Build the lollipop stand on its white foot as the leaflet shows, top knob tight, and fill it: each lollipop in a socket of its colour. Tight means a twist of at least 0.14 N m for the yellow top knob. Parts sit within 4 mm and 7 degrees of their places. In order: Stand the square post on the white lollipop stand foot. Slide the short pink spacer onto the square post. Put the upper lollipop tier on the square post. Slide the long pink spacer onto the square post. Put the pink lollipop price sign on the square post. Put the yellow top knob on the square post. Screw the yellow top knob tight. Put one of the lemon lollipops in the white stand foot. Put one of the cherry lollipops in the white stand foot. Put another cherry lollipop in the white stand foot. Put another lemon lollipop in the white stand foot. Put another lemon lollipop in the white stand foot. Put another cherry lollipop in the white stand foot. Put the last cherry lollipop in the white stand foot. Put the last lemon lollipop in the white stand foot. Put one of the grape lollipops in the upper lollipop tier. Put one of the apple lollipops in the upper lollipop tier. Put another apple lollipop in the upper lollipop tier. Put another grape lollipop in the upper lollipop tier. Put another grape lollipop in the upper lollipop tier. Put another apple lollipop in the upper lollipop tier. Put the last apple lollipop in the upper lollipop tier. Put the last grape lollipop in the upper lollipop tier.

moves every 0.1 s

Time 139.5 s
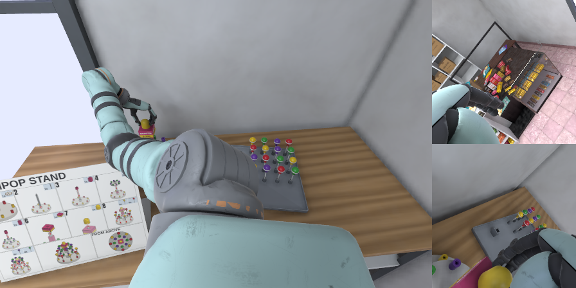C544 R436622403498600501597502523025t512520605i521557605m505558605e451588333 L391529163500600500600500492081t513510603i518411604m503410605e456518108 E415544

Rt501499500i500502500m500502500
Rt501498500i500503500m500502500
Rt501495500i500506500m500505500
hold
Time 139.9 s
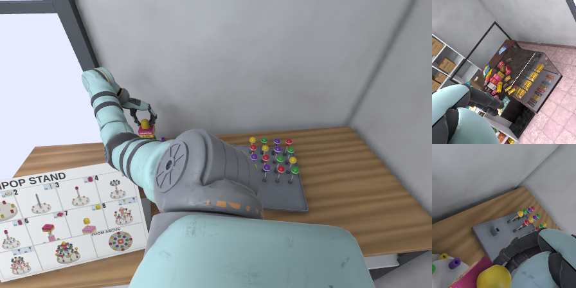C544 R436622403498600501597502523030t513518605i521560605m505561605e451588333 L391529163500600500600500492081t513510603i518411604m503410605e456518108 E415544

Rm500503500
Rt500499500i499501500
R501498500500498500500
R501498500500489500500
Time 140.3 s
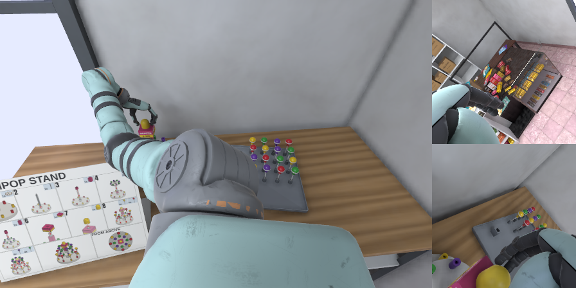C544 R436622403498600501597502524037t513514605i520564605m505564605e451589333 L391529163500600500600500492081t513510603i518411604m503410605e456518108 E415544

R502498499501477500500
R502498499501464500500
R501499499501453499500
R501499499501449499500e550535503
